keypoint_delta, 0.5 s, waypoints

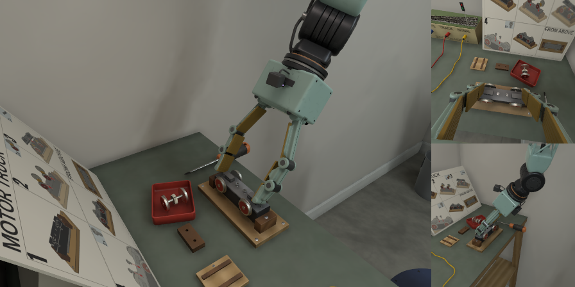R 56 395 485, -47 82 -33, -58 0 81, 111. Camera 477, 0 54 84, 100 0 0

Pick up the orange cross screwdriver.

R499500500508500488493500510
